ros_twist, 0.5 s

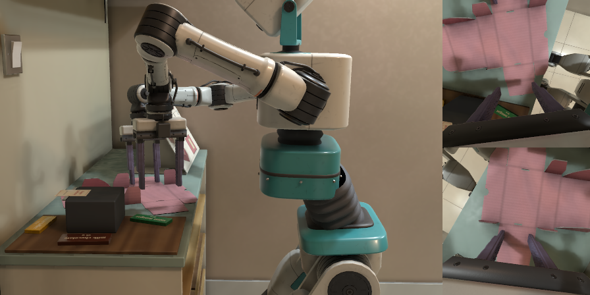R 491 -189 15, -8 15 -99, 89 45 0, 65. L 389 40 70, -1 3 -100, -89 -46 -1, 86. Base. Camera 104 1290 412, 10 -98 -19, -99 -10 1

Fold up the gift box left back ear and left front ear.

right_twist: {linear: {x: 0.000, y: 0.000, z: 0.000}, angular: {x: 0.00, y: 0.00, z: 0.00}}
right_gripper: {position: 0.064}
left_twist: {linear: {x: -0.023, y: 0.003, z: -0.108}, angular: {x: 0.00, y: 0.00, z: 0.00}}
left_gripper: {position: 0.128}
cmd_vel: {linear: {x: 0.000, y: 0.000}, angular: {z: 0.000}}
